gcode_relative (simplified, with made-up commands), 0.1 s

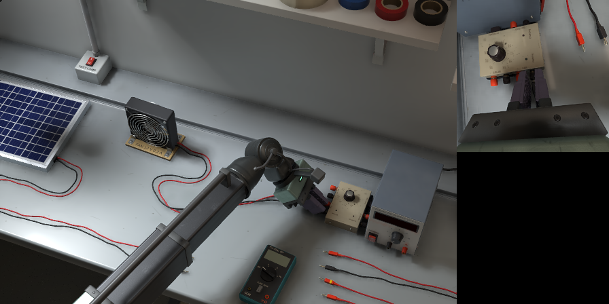R 734 -368 36, -4 -73 -68, -100 6 0, 11. Base. Camera -148 -539 1367, 57 25 -79, 35 -94 -4

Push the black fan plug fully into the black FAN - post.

G91 G1 X0.0 Y0.0 Z0.0 A0.0 B0.0 C0.0 S22.4
